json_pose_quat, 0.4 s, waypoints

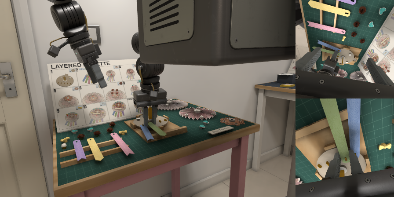R 431 23 38, 14 -2 -99, 10 100 0, 22. L 456 192 203, 1 -31 -95, 100 3 1, 110. Base. Camera -167 301 279, 89 -41 -22, -43 -90 -5
{"right": {"position": [0.431, 0.023, 0.038], "rotation": [0.070, 0.049, 0.996, -0.005], "gripper": 0.022}, "left": {"position": [0.456, 0.192, 0.203], "rotation": [0.116, 0.688, 0.708, -0.109], "gripper": 0.110}, "base": [0.000, 0.000, 0.000]}

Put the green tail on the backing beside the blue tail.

{"right": {"position": [0.431, 0.023, 0.035], "rotation": [0.071, 0.046, 0.996, -0.004], "gripper": 0.019}, "left": {"position": [0.455, 0.192, 0.203]}, "base": [0.001, 0.000, -0.001]}
